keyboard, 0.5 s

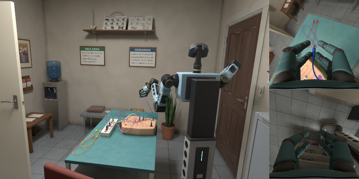R 805 502 1770, 10 99 -1, 9 -2 -100, 24, tips 18 -20 131, 19 20 131, -19 20 131, -19 -20 131. L 84 417 1835, -54 73 42, 83 39 39, 17, tips 19 17 131, 19 -17 131, -19 -12 131, -19 10 130. Base. Camera 693, 0 19 98, 100 -2 0

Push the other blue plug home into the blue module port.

R> x1 L> a25 r41 s72 k12 e5 l1 x1
